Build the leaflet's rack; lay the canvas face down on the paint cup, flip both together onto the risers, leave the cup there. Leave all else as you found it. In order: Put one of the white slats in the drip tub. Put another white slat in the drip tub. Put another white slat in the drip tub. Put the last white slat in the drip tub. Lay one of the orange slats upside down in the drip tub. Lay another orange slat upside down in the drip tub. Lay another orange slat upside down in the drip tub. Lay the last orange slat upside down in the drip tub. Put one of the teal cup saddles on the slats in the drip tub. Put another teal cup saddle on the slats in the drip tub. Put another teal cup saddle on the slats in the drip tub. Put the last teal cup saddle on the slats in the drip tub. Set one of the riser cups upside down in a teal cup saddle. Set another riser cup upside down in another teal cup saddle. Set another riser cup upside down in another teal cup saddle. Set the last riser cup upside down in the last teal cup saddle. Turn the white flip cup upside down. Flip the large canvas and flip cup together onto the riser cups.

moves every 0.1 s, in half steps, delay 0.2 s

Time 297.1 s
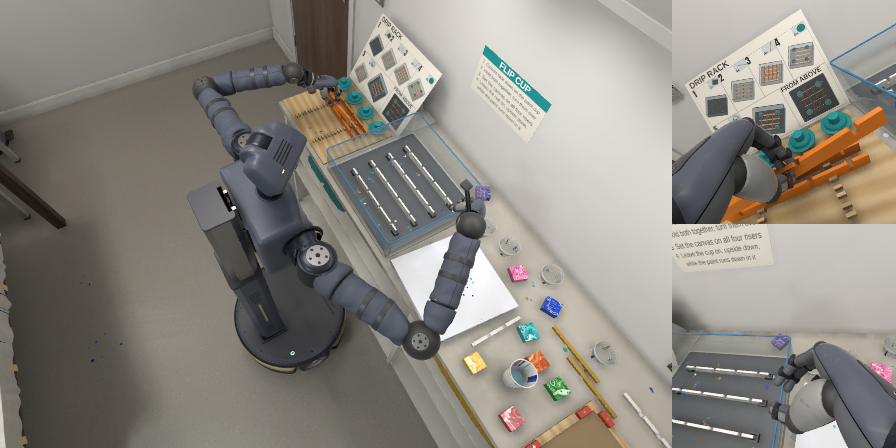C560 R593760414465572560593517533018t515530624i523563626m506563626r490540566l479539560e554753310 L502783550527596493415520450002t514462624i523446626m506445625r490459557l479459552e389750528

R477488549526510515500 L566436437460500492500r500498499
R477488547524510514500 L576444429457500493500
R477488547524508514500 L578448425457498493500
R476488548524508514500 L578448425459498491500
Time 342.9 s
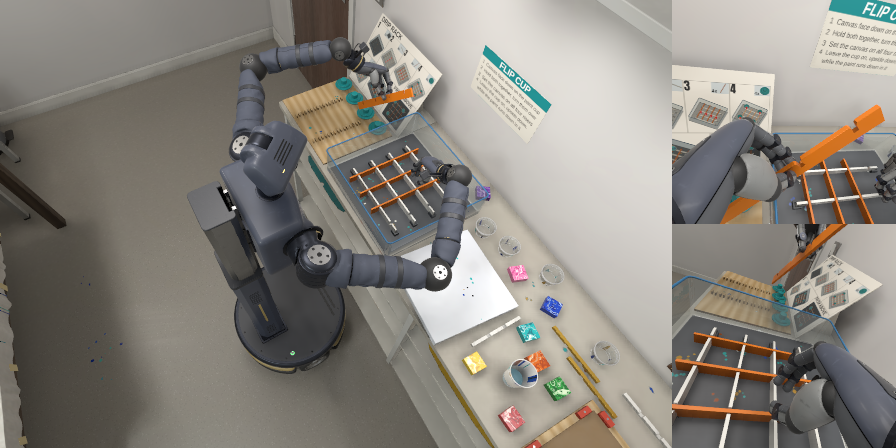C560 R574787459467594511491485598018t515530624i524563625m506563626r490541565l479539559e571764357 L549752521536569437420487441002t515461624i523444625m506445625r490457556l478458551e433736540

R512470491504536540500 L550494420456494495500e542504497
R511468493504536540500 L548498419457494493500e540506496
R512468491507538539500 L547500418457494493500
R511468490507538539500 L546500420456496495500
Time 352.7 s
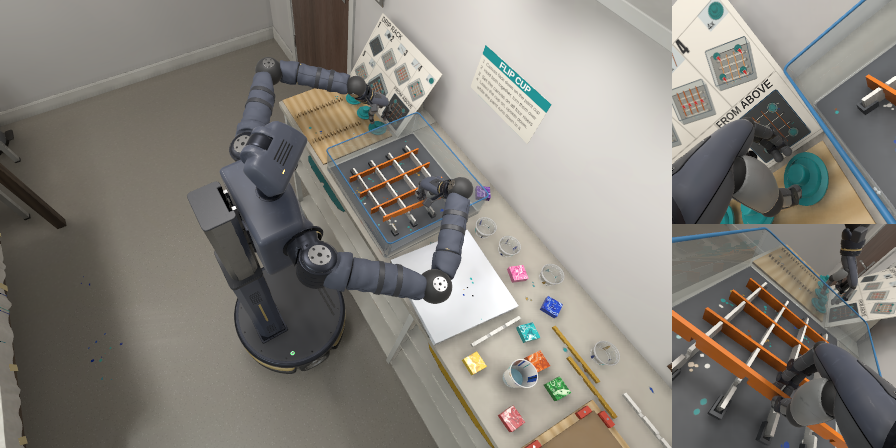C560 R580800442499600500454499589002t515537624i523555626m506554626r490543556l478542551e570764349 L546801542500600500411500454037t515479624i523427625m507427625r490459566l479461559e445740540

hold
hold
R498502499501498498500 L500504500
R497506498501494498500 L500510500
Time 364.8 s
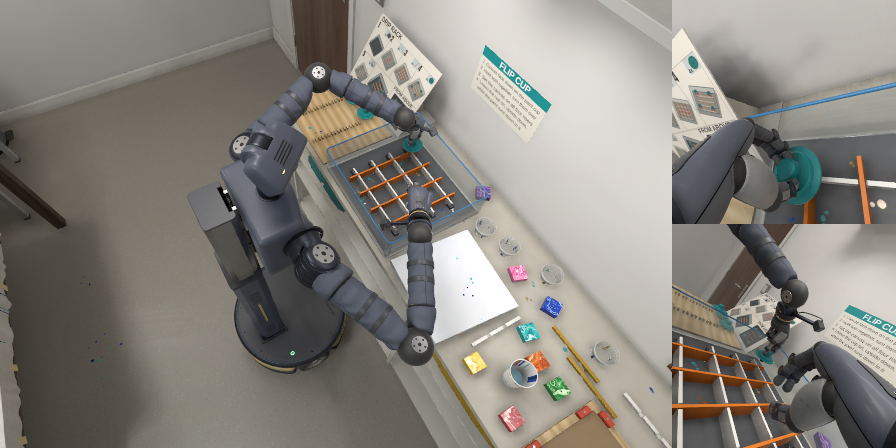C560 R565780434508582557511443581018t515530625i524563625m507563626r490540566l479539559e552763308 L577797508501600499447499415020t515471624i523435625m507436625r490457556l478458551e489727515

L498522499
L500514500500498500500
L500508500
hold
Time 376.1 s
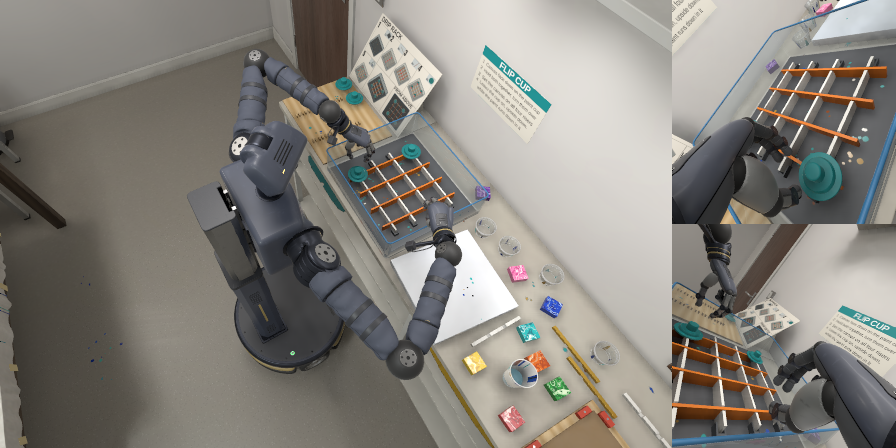C560 R578779416501582557501443582018t515530625i524563625m507563626r490540566l479539559e544760299 L524788486500600498400500508037t515479624i524427625m506427625r490459562l478460556e435731539

R528496461500492500500 L501488615502476501500r500500502
R530496462500492500500 L501498622502476501500r500500502l501500501
R530496462498492499500 L500502624502476501500r500501501e469516500
R527496463498492499500 L500502624502476501500e477514500
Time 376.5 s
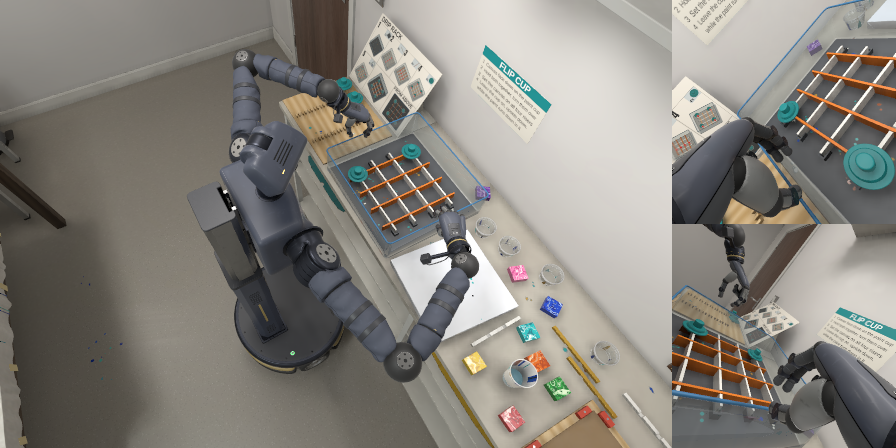C560 R584777407497582558496442581018t515530625i524563625m507563626r490540566l479539559e542760298 L524780507500600498401500486037t515479624i524427625m506427626r490459565l478460558e426732539

R524496468500494500500 L500500624503476499500e484512500
R518496478500496500500 L500502624502476501500e493506500
R510498487500496500500 L503502623502478501500e502502501
R506500494 L503512619503482499500e508506502
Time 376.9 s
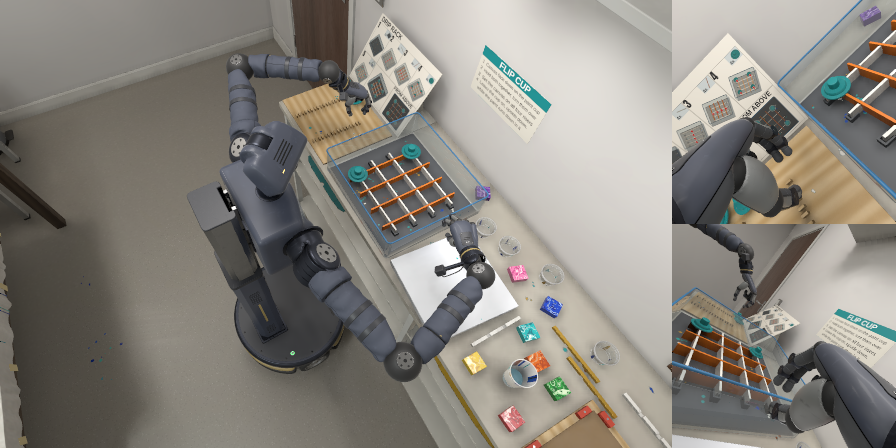C560 R590777399494582557491442581018t515530625i524563625m507563626r490540566l479539559e542760298 L524780535500600499405500468037t515479624i524427625m506427626r490460566l479460559e421736539

L502522613503488499500e512506503
L501532608502494501500
L501540603
L501546592501498498500
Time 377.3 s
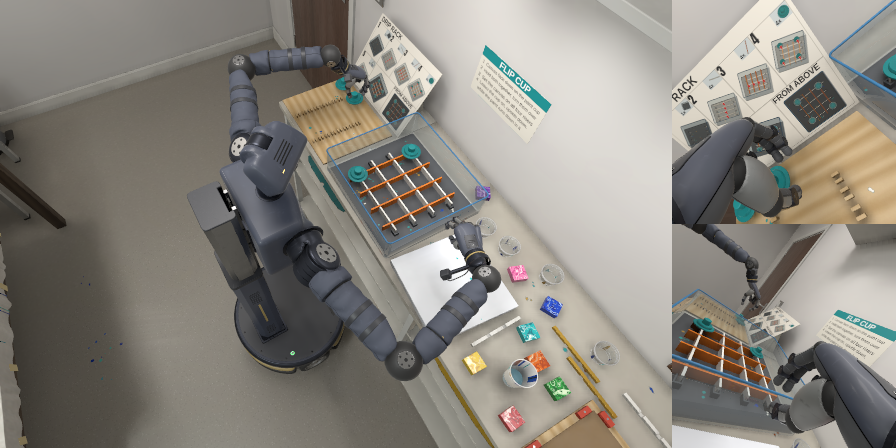C560 R592776398493582557489442581018t515530625i524563625m507563626r490540566l479539559e543760299 L524783561500600499410499456037t515479624i524427625m506427626r490460566l479460559e422737539

L502550578
L500548554
L501542529
L500532512
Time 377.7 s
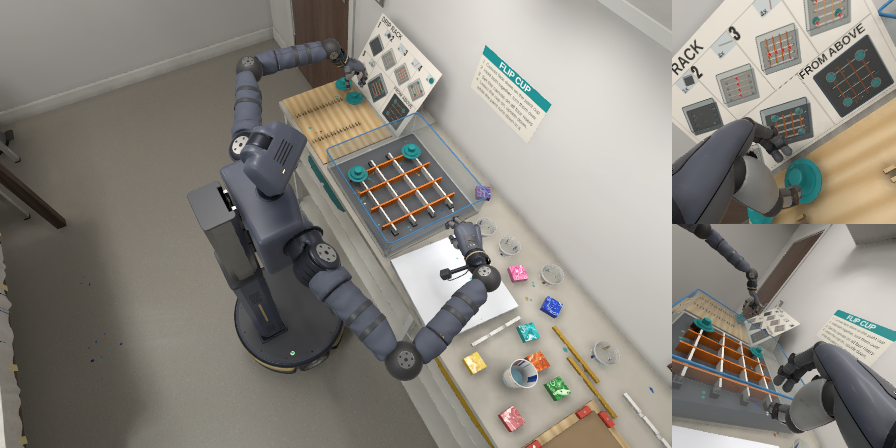C560 R592776398493582557489442581018t515530625i524563625m507563626r490540566l479539559e543760299 L524793582500600499411499454037t515479624i524427625m506427626r490460566l479460559e429740541

L501522503
L500510500
hold
hold
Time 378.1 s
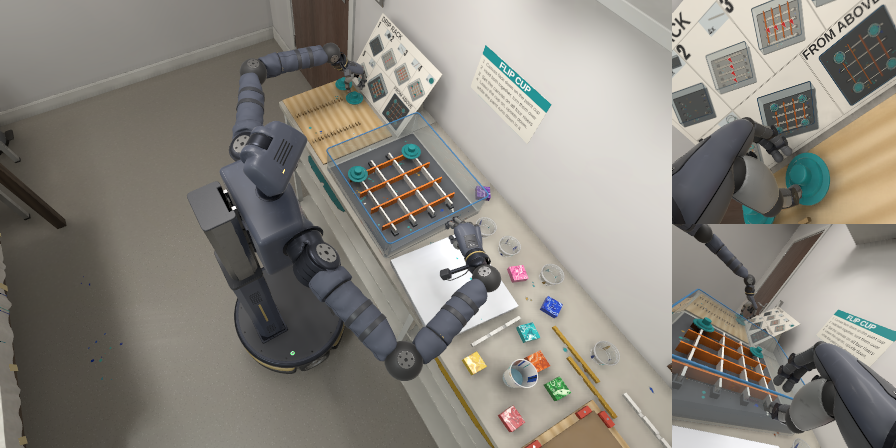C560 R592776398493582557489442581018t515530625i524563625m507563626r490540566l479539559e543760299 L524800586500600500411500454037t515479624i524427625m506427626r490460566l479460559e431743541

L501504498
L501510498e503496499
L498518499
L500522500
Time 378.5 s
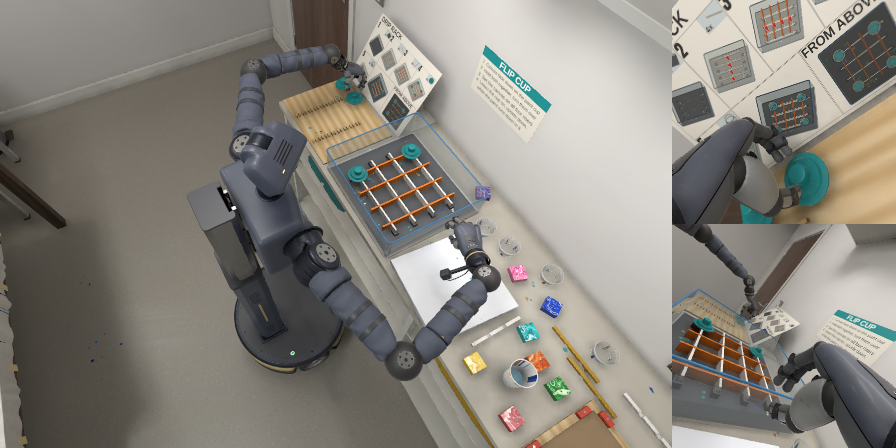C560 R592776398493582557489442581018t515530625i524563625m507563626r490540566l479539559e543760299 L524801586500600500411500454037t515479624i524427625m506427626r490460566l479460559e431743541

L500526500
L501522498t500496500i500504500m500505500
L500514500t500495500m500506500
L500508500t500495500i500505500m500506500
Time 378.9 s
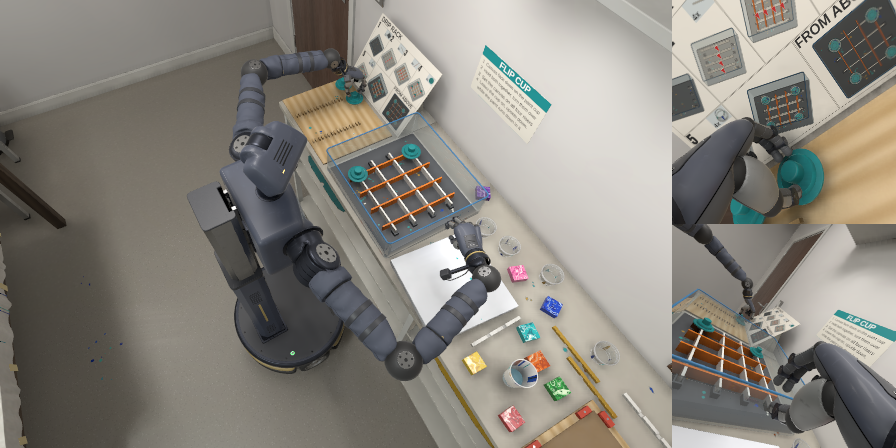C560 R592776398493582557489442581018t515530625i524563625m507563626r490540566l479539559e543760299 L524806586500600500411500454037t515479624i524427625m506428626r490460566l479460559e432743541

Lt500496500i500505500m500506500
Lt500496500i500504500m500506500
Lt500496500i500505500m500506499
Lt500501500i500505500m500501499
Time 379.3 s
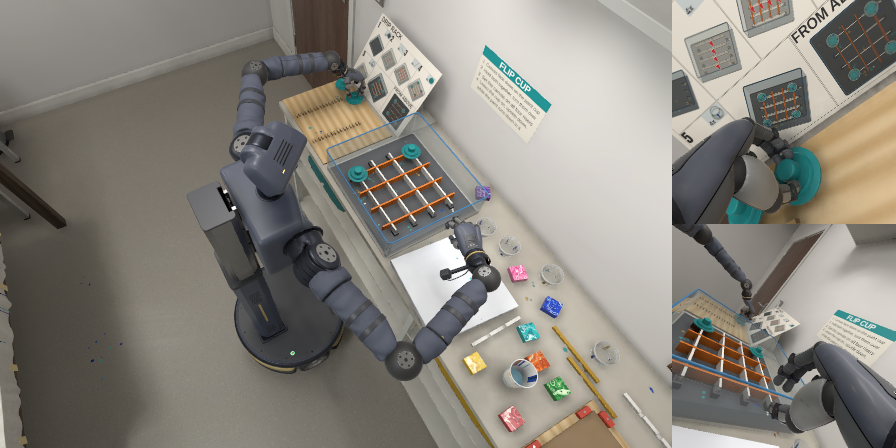C560 R592776398493582557489442581018t515530625i524563625m507563626r490540566l479539559e543760299 L524808586500600500411500454024t515474624i524434625m506435626r490460566l479460559e432744541

Li500505500
Lt500494499i499501500m500503499
Lt501487497i499501499m500506498r500499498l500500498
Lm500505499r500500497
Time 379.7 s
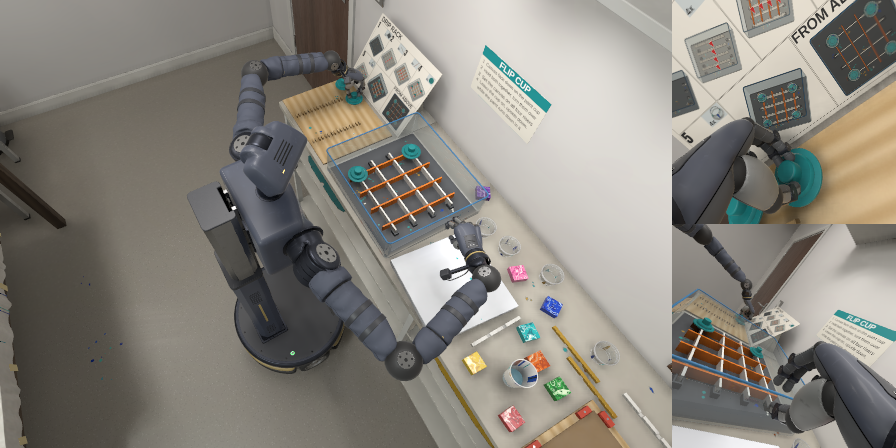C560 R592776398493582557489442581018t515530625i524563625m507563626r490540566l479539559e543760299 L524808586500600500411500454023t515476625i524438626m506437625r490460566l479460559e432744541

Lt501488497i499504498m500506498r500500497l501500497
L500496500r500500497
L500488496m500507497r500500497l501499498
L505470484498502499500r500500497l500500498
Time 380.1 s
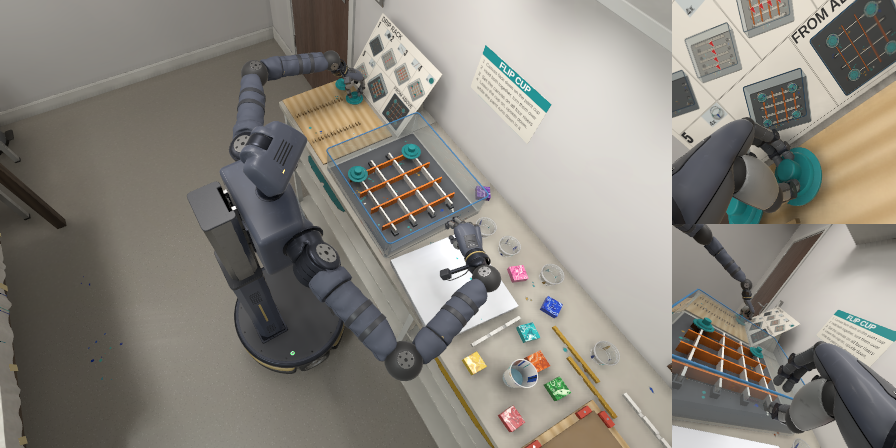C560 R592776398493582557489442581018t515530625i524563625m507563626r490540566l479539559e543760299 L524808586500600500411500454021t515472624i523436625m506437626r490460563l479460556e432744541

L510452471496502500500t501488497i500505499r500500497l500500498
L515438451494504499500l500500498
L521428433491506499500r500499497l500499498e493474496
L525422424491506499500t500487497l500499498e500468496
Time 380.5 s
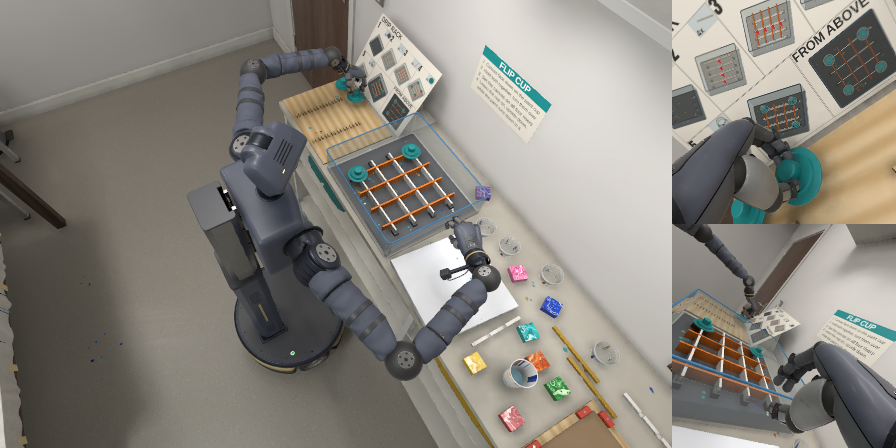C560 R592776398493582557489442581018t515530625i524563625m507563626r490540566l479539559e543760299 L526800581500600498410499456021t516473624i524436625m507438625r490460559l479460554e431743541

L528422419489506498500t500486496i499506498m499508497e503470495
L529426417489506498500r499499499l500499499e512472496
L530432415488508500500t501485496e513472494
L534450408487508499500r499498499e517476494
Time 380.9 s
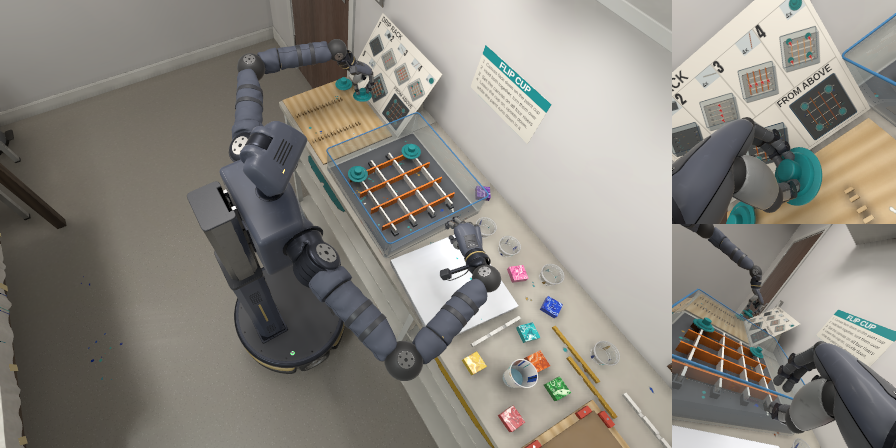C560 R592776398493582557489442581018t515530625i524563625m507563626r490540566l479539559e543760299 L531783564502600491408498460020t515472624i524437625m506438625r491459557l479459552e430737540

L539466400486508496500e526480495
L542480395487508499500e531484495
L546490392487508499500e541484494
L547496391485508498500e542484492
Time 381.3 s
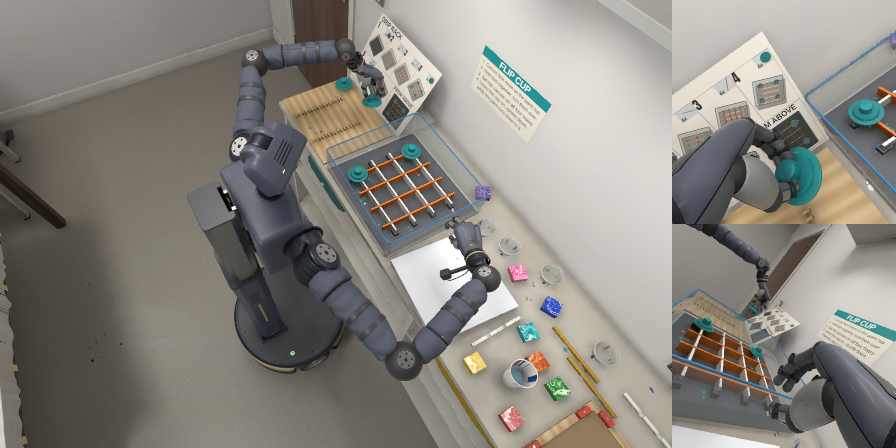C560 R592776398493582557489442581018t515530625i524563625m507563626r490540566l479539559e543760299 L539773542502598481406496466020t515472624i524437625m506438625r490457556l478458551e434731539

L547496391486508496500e546484490
L545494390486508496500e551486489
L545494390485508498500e555488486
L547496391485508498500e560488482
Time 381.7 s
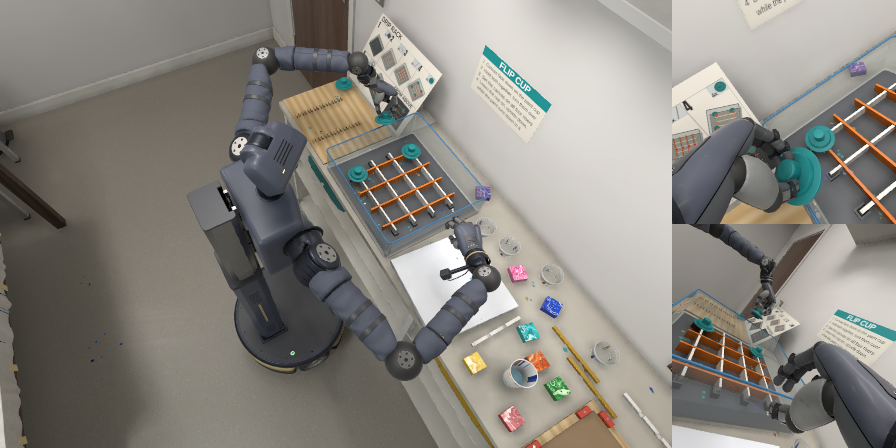C560 R592776398493582557490442581018t515530625i524563625m507563626r490540566l479539559e543760299 L550772518502596471404494472020t515472624i524437625m506438625r490457556l478458551e444727537

L547496391486508496500e562488479
L545496390488508497500e564490475
L545494390486508496500e566492472
L547494391486508496500e569494467
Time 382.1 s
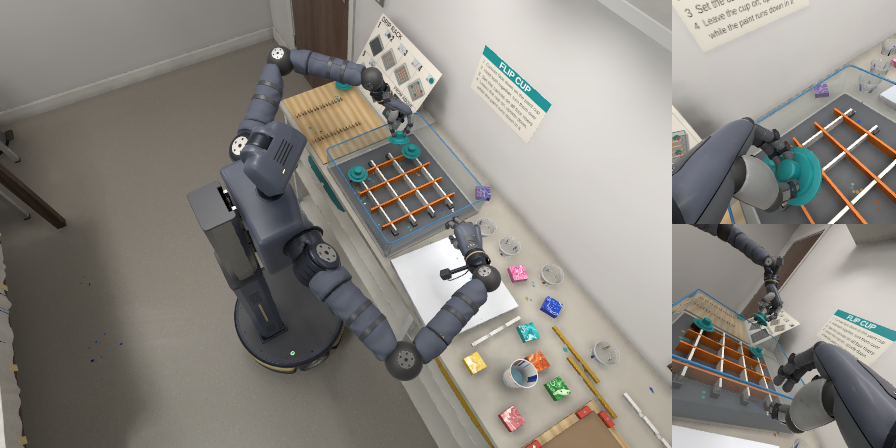C560 R592776398493582557490442581018t515530625i524563625m507563626r490540566l479539559e543760299 L561771493502592461403493479020t515472624i524437625m506438625r490457556l478458551e457724533

L546496392485508498500e569496462
L543496397488508497500e565500462
L539494409488508497500e557502464
L526496434
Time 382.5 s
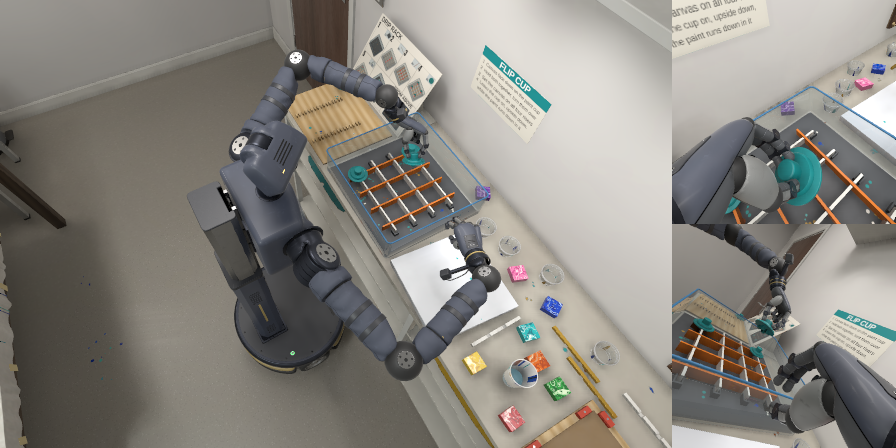C560 R592776398493582557490442581018t515530625i524563625m507563626r490540566l479539559e543760299 L571770468500587451401492486020t515472624i524437625m506438625r490457556l478458551e473723526

L515498460495502497500
L506498483t500486496m500509496
L502498497
hold
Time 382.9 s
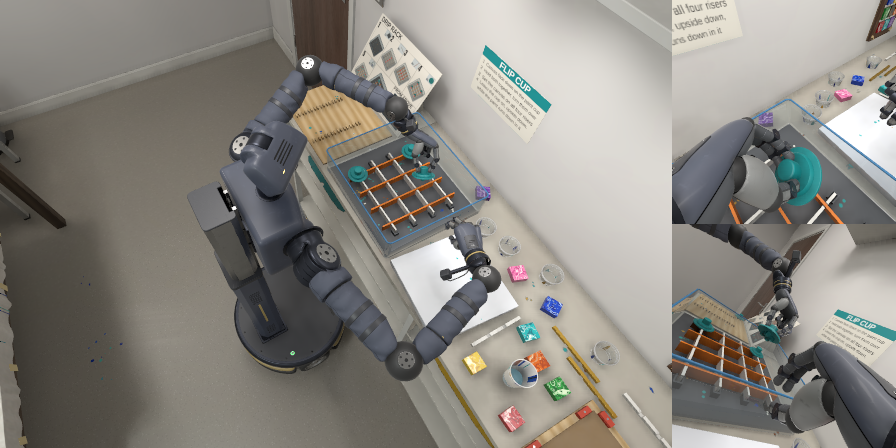C560 R592776398493582557490442581018t515530625i524563625m507563626r490540566l479539559e543760299 L576769455500585447401493490020t515472624i524437625m506438625r490457556l478458551e482723520

hold
L509504501504500500500
L521510501512500500500
L539520498523500500500
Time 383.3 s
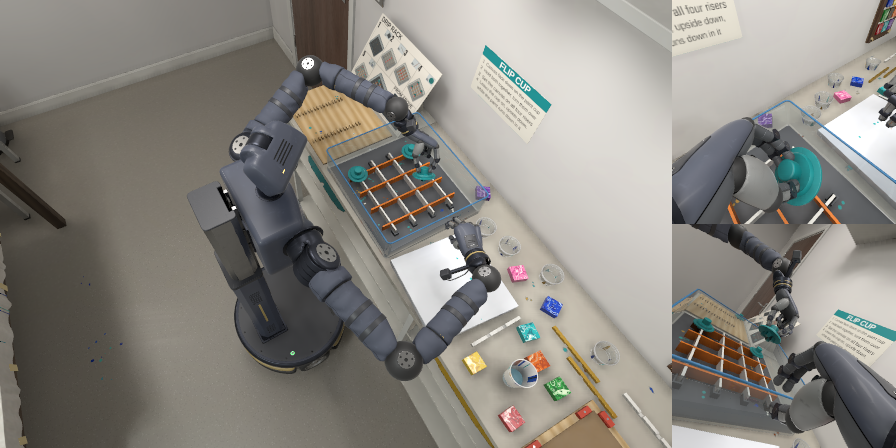C560 R592776398493582557490442581018t515530625i524563625m507563626r490540566l479539559e543760299 L577769455500585447401494490020t515472624i524437625m506438625r490457556l478458551e483723519

L556528496533502499500
L567536494538502499500
L571540494542500500500
L570542496543500498500e560500408
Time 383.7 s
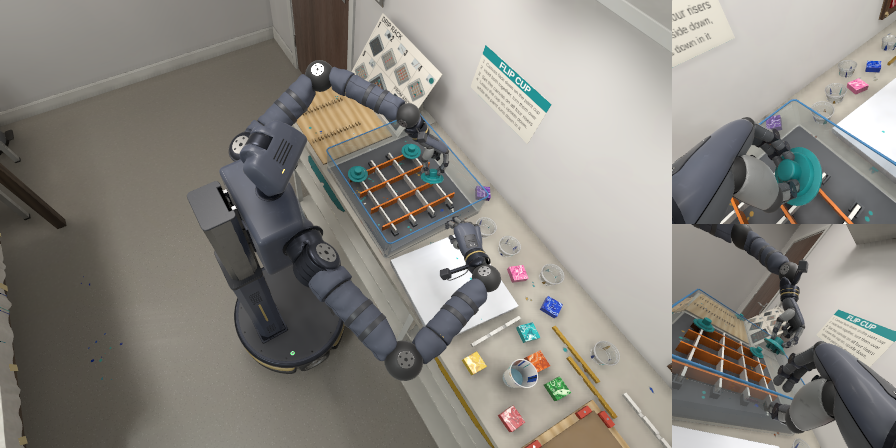C560 R592776398493582557489442581018t515530625i524563625m507563626r490540566l479539559e543760299 L587774455500594465401496490020t515472624i524437625m506438625r490457556l478458551e491722511

L565544497539502498500
R498498499 L550550498532502498500e544536438
L533558499522500499500e534554467
L518562501e521560492
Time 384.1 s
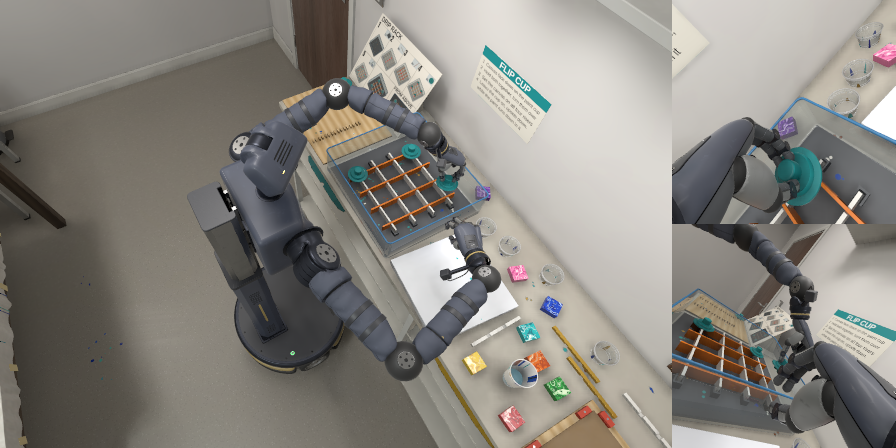C560 R592776397493582557489442581018t515530625i524563625m507563626r490540566l479539559e543760299 L601784455499600494400499490020t515472624i524437625m506438625r490457556l478458551e504723493

L506562501e512560507
L499554502501500498500e506552513
L498542499e504542509
L498530499e500530507
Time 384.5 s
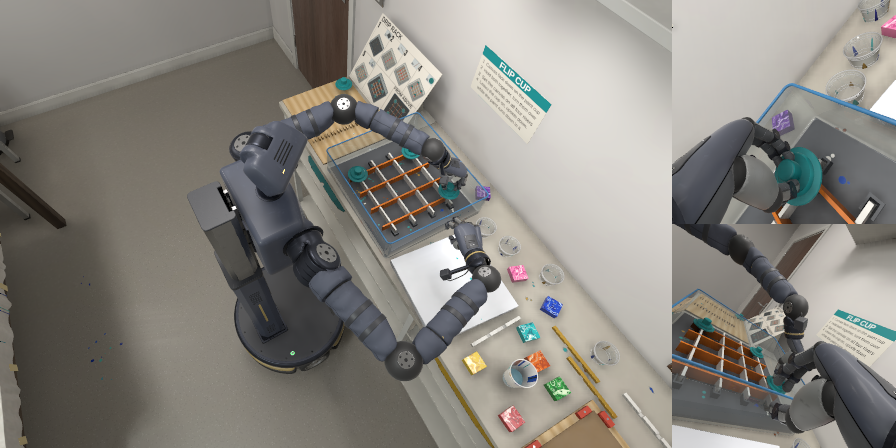C560 R592776398493582557490442581018t515530625i524563625m507563626r490540566l479539559e543760299 L605798455499600500401500490020t515472624i524437625m506438625r490457556l478458551e509736489

L500522500e502528504
L500514500e500522504
L499508502e501514503
hold
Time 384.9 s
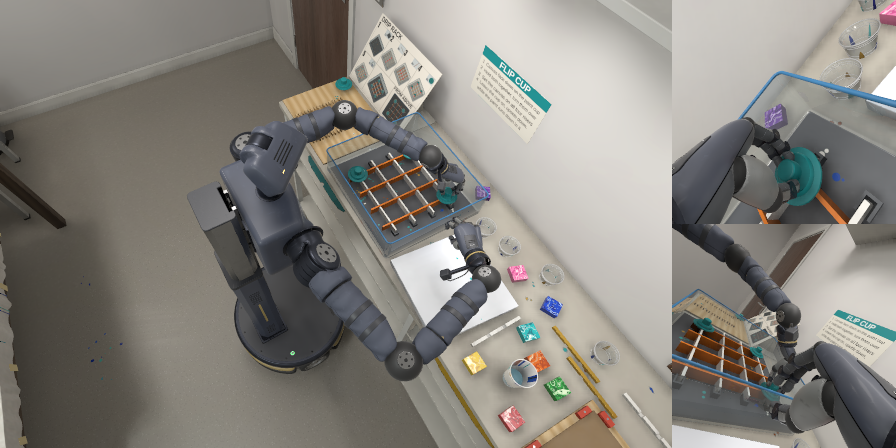C560 R592776397493582557489442581018t515530625i524563625m507563626r490540566l479539559e543760299 L605804455500600501401500490020t515472624i524437625m506438625r490457556l478458551e510744491

hold
hold
Lt501491498i499503499m500506498
L500498500t500498500i500501500m500501500e498512503
Lt500501500i500499500m500499500e502514501
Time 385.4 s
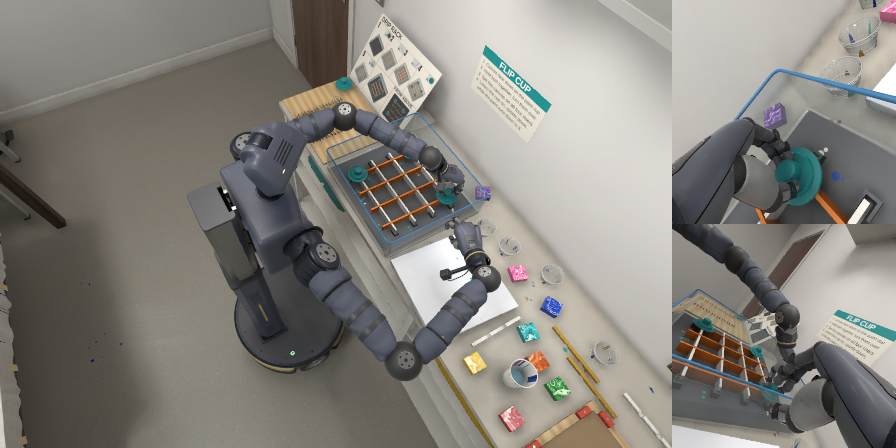C560 R592776397493582557490442581018t515530625i524563625m507563626r490540566l479539559e543760299 L605805455500600501401500490020t515472624i524437625m506438625r490457556l478458551e510746491

L500496500t500502500i500497500m500497500
L498492499t500503500i500496500m500496500e498504503
L496486502t500506500i500494500m500492500r500501501l500501501e498512508
L490478513500496500500t500504500i500494500m500493500r500503503l500500503e492504516
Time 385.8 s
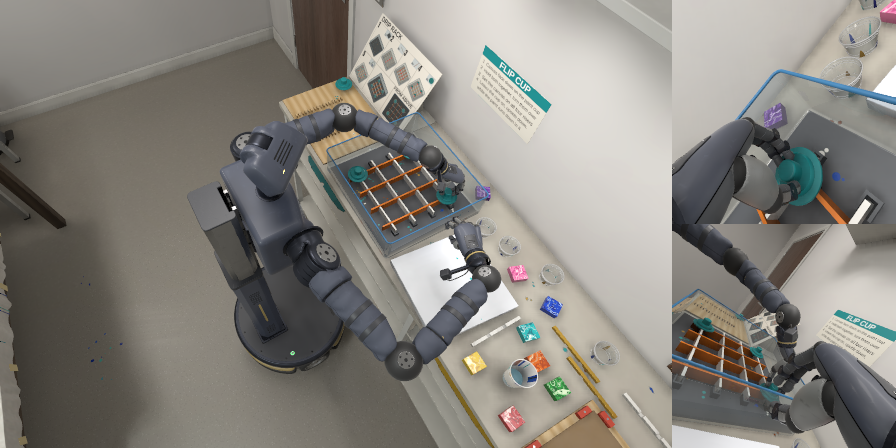C560 R592776398493582557489442581018t515530625i524563625m507563626r490540566l479539559e543760299 L605804455500600501401500490025t515475625i524434625m506435625r490457556l478458551e510747492

Re500496500 L480468525500494500500m500495500r500502506l500501504e485488528
L462462545500490500500r500501504
L445460565500484500500m500499500r500500503l501502504
L435464577500482500500r500500502
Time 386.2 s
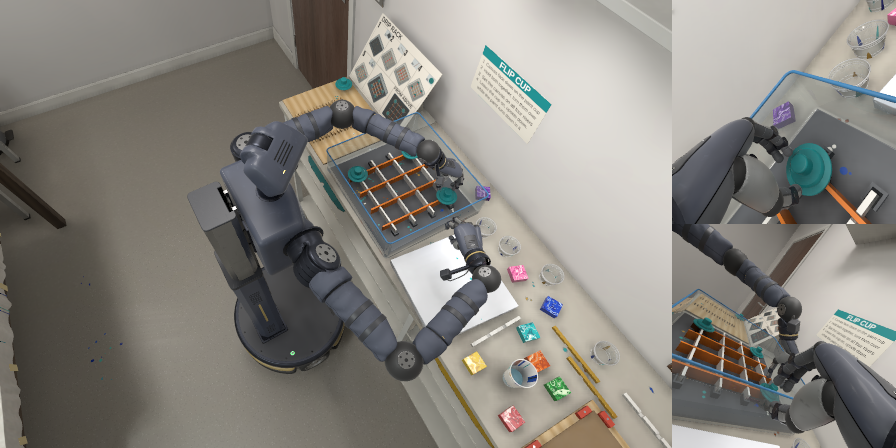C560 R592776397493582557489442581018t515530625i524563625m507563626r490540566l479539559e543760299 L602798459500600501401500487036t515479625i524428625m507428625r490460560l478459555e508747496

L432462583499480502500r500500502l501501503
L431464584499480502500r500500502e437472570
L431464584499480502500r500500502l500500502e434470563
L429464583499480502500r500500502e429478560
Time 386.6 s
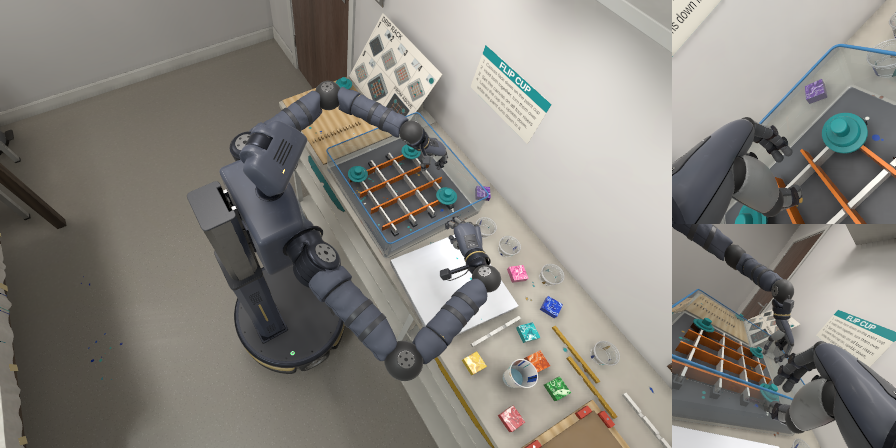C560 R592776398493582557489442581018t515530625i524563625m507563626r490540566l479539559e543759299 L587790476500600501404501472037t515479625i524428625m507427625r490460563l479461558e497742512

L428466585499480502500e428482554
L432470590501482503500e426486549
L436478595501484503500e427494545
L440484599500486500500e420500543
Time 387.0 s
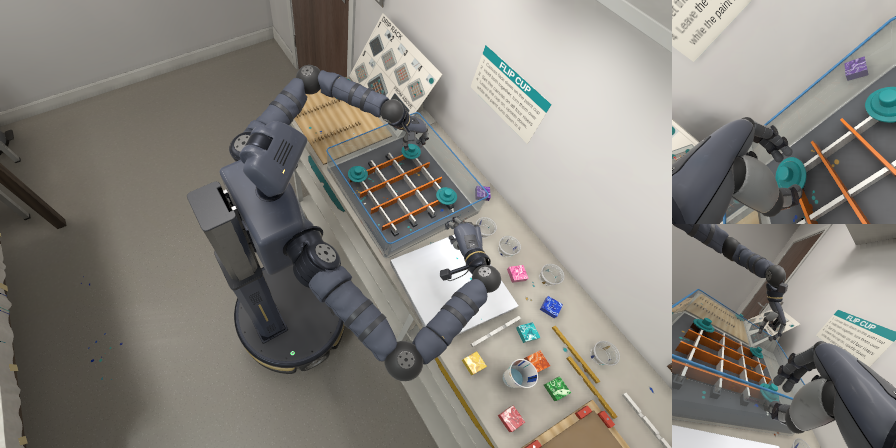C560 R592776398493582557490442581018t515530625i524563625m507563626r490540566l479539559e543759299 L571782495500600500409500458037t515479625i524428625m507427625r490460566l478461560e481737525

L443492603500488500500e421508539
L443498606499488502500e425510532
L444500609499488502500e426508526
L446500610502490501500
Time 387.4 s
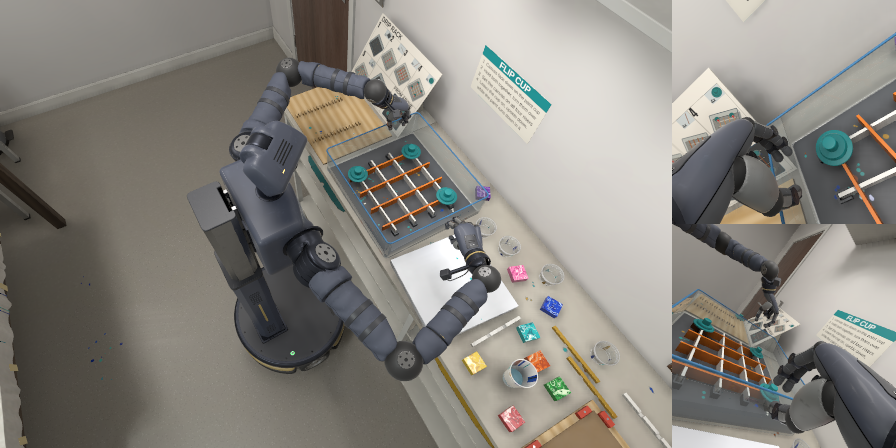C560 R592776398493582557489442581018t515530625i524563625m507563626r490540566l479539559e543759299 L558780517500600500414500449037t515479625i524428625m507427625r490460566l478461560e464737535

L446500610502490501500
L447500608500488500500
L444500609500488500500
L444500609500490500500e448506506
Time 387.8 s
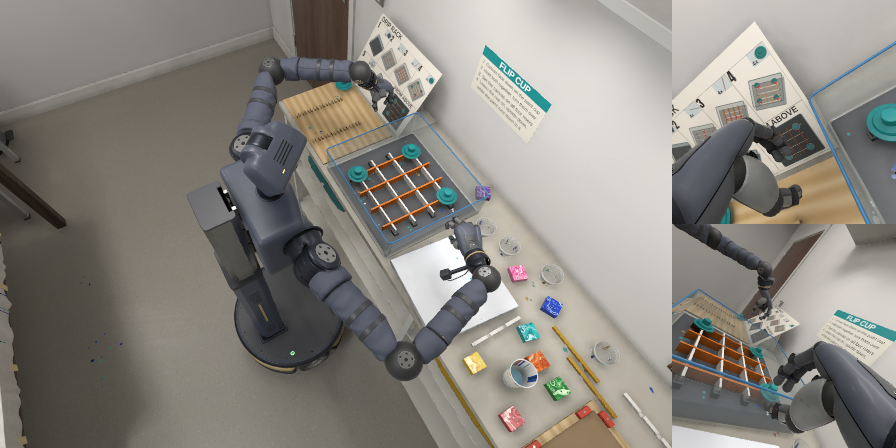C560 R592776397493582557490442581018t515530625i524563625m507563626r490540566l479539559e543759299 L546780542500600500419500442037t515479625i524428625m507427625r490460566l478461560e448740540

L445500607500490500500e456506504
L448504606500490500500e460508501
L449512605500492500500e471508501
L451520601
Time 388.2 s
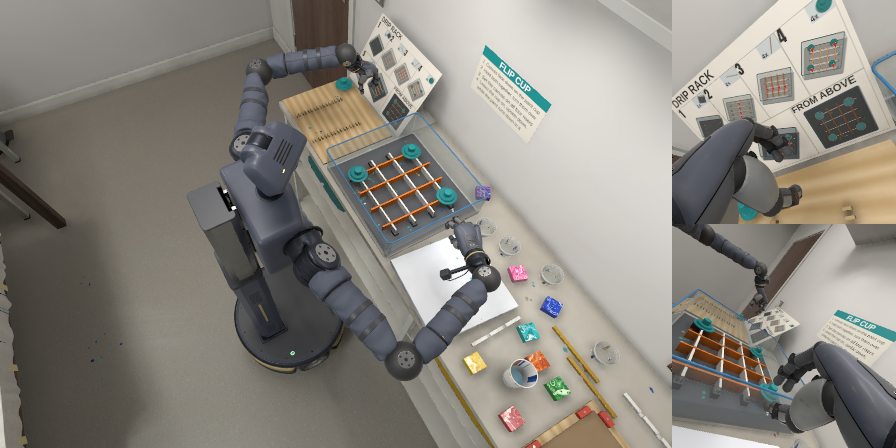C560 R592776398493582557489442581018t515530625i524563625m507563626r490540566l479539559e543759299 L533780565500600499424499435037t515479625i524428625m507427625r490460566l478461560e436742541

L452528599502498501500
L455534599
L456536597
L460538586
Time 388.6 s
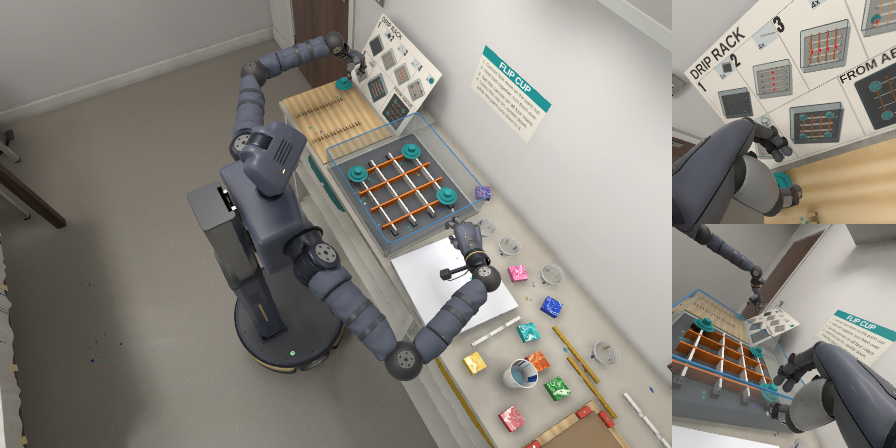C560 R592776398493582557489442581018t515530625i524563625m507563626r490540566l479539559e543759299 L522785588499600499426499433037t515479625i524428625m507427625r490460566l478461560e431745541

L466540573
L477542549
L488540528e507508500
L494532510
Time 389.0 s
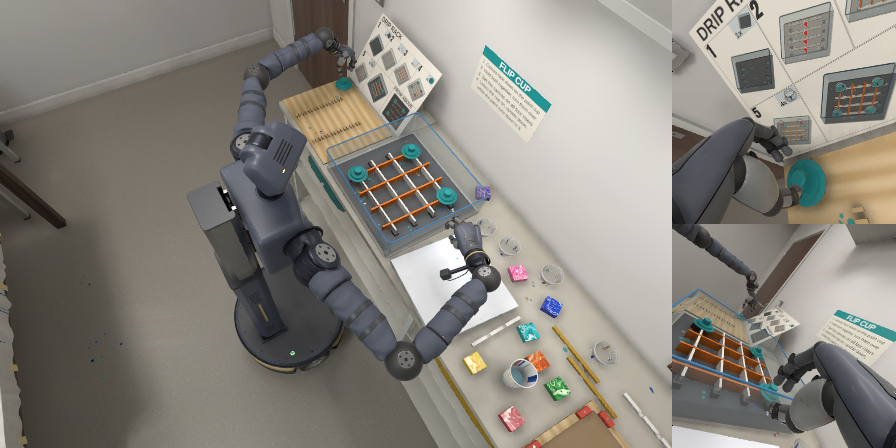C560 R592776398493582557489442581018t515530625i524563625m507563626r490540566l479539559e543759299 L514794606499600499426499433037t515479625i524428625m507427625r490460566l478461560e433749542

L499520502
L500510500
hold
hold
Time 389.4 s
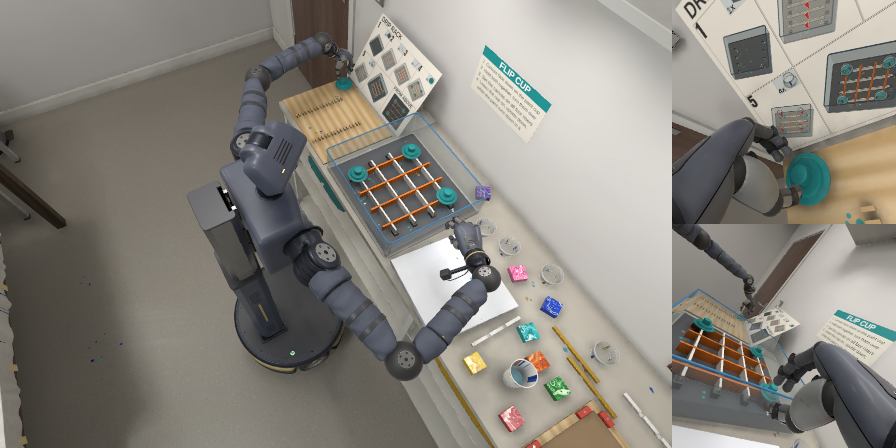C560 R592776398493582557489442581018t515530625i524563625m507563626r490540566l479539559e543759299 L513800608499600500426499433037t515479625i524428625m507427625r490460566l478461560e433750542

L498504499
L498510499
L501518498
L501524498
L501526498
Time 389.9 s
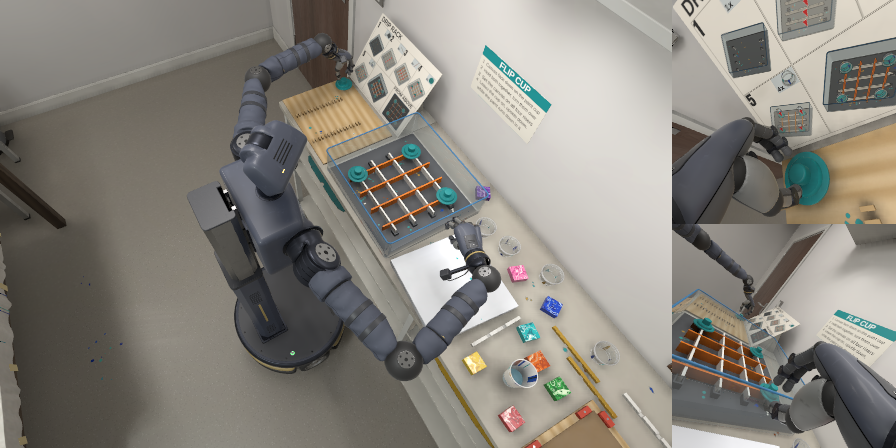C560 R592776397493582557489442581018t515530625i524563625m507563626r490540566l479539559e543759299 L513801608499600500426499433037t515479625i524428625m507427625r490460566l478461560e433751542

L500522500t500495500i500503500m500505500
L500516500t500494500i500504500
L500510500i500504500m500505500
Lt500495500i500504500m500506500
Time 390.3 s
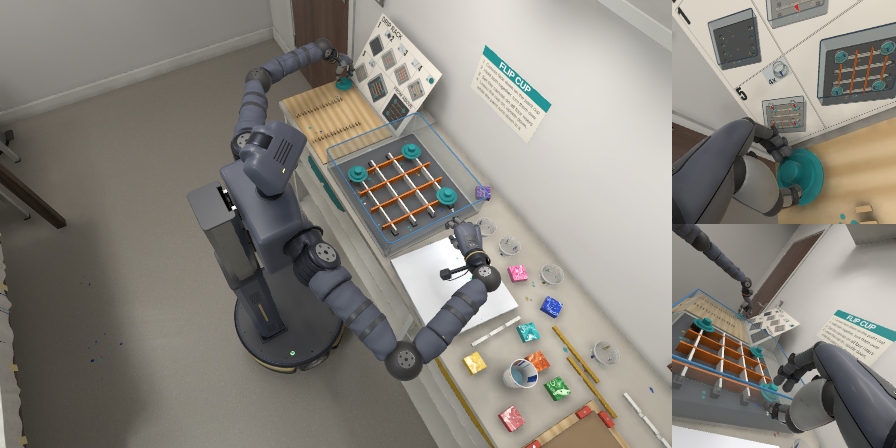C560 R592776398493582557489442581018t515530625i524563625m507563626r490540566l479539559e543759299 L513806608499600500426499433035t515478625i524428625m507428625r490460566l478461560e434753542

Lt500495500i500504500m500505500
Lt500495500i500504500m500506500
Lt500500499i500504500m500500499
Lt500496499i499501500m500503499
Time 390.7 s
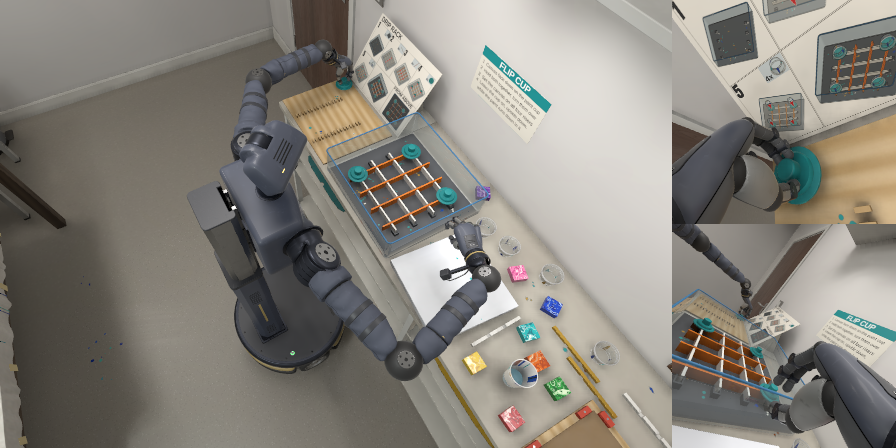C560 R592776398493582557489442581018t515530625i524563625m507563626r490540566l479539559e543759299 L513808608499600500426499433023t515472625i524434625m507435626r490460566l478461560e434753542

Lt500490497i499502499m500505498r500500499l501500498
Lt501485496i499504498m499507497r500500497
Lt501488497i499504499m499505498l501500497
Lm500506498r500500497
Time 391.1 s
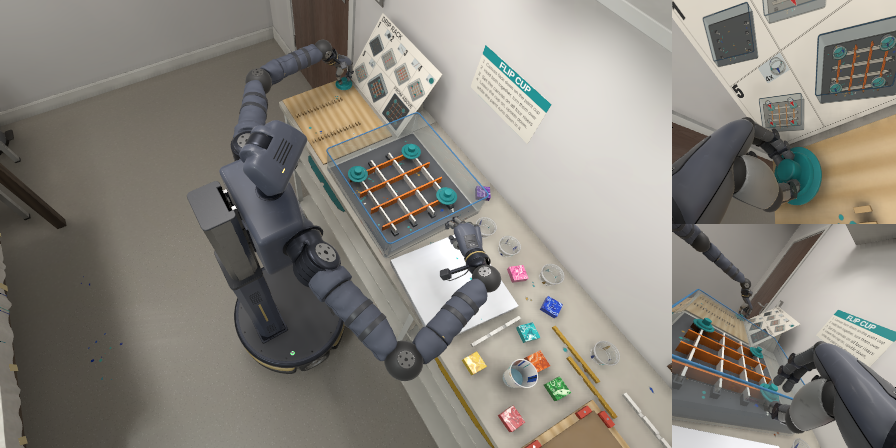C560 R592776398493582557489442581018t515530625i524563625m507563626r490540566l479539559e543759299 L513808608499600500426499433022t515472624i524435625m507436626r490460565l478461559e434753542

L498494499r500500497l501499497
L500488496m500506498
L507474485498502499500r500500497l500500498
L512462468r500499497l500500498
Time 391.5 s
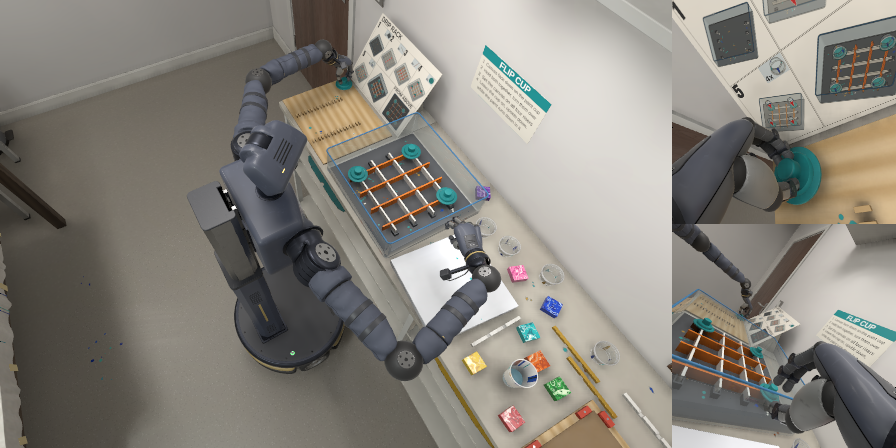C560 R592776398493582557489442581018t515530625i524563625m507563626r490540566l479539559e543759299 L513807608499600500426499433021t515471624i523435625m507436626r490460562l479460556e433753542

L520450447497504498500
L527444428492508498500r500499498l500499498
Re502500501 L532440416492508498500t500489497i500505498r500499498l500499498e487476499
L534440413492508498500t500487496i500506498m500507497
